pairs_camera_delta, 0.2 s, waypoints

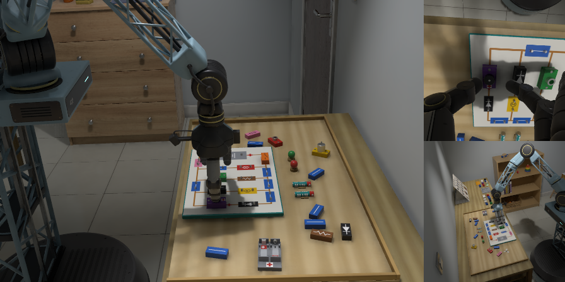R 9 111 1223, 5 88 47, 3 -47 88, 40, tips 0 -33 176, 30 115 165, 0 30 178, -30 113 166. Base. Camera 708, -6 -90 -43

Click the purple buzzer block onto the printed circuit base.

position x=+1 y=-7 z=+13 rotation rx=+1.0 ry=+0.1 rz=-0.2 thumb thumb_x=+0 thumb_y=+0 thumb_z=+0 index index_x=+0 index_y=+8 index_z=-7 middle middle_x=+0 middle_y=+0 middle_z=+0 ring ring_x=+0 ring_y=+11 ring_z=-8 | base forward=+0 left=+0 turn_left=+0.0
